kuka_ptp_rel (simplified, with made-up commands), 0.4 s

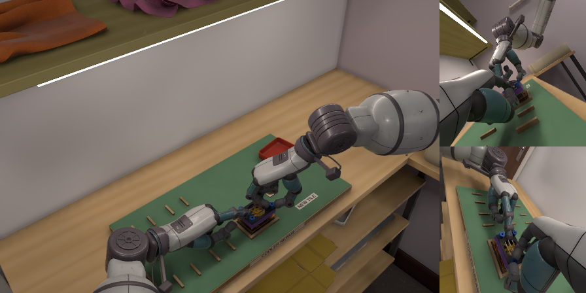R joints 65 45 -65 121 44 -64 27, 587 -38 64, -1 0 -100, 73 68 0, 1, tips 26 43 133, 27 73 136, 9 56 78. L joints 49 42 -44 89 125 -60 -85, 623 92 24, -1 -61 -79, 0 79 -61, 0, tips 44 -96 117, 40 -136 150, 7 -50 80. Torso joints 502. Base. Camera 135 471 799, 61 -48 -63, -64 -77 -3

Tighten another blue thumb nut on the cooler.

R: PTP_REL {A1 0.02, A2 -0.05, A3 -0.01, A4 -0.05, A5 0.01, A6 -0.02, A7 -0.01}
R: GRIP(11.4)
R: SET_thumb({thumb_x -0.9, thumb_y -8.9, thumb_z 1.3})
R: SET_index({index_x -1.2, index_y 8.4, index_z -0.4})
R: SET_middle({middle_x 0.0, middle_y -1.1, middle_z 6.1})
L: PTP_REL {A1 0.00, A2 -0.02, A3 0.01, A4 -0.08, A5 0.03, A6 -0.05, A7 -0.04}
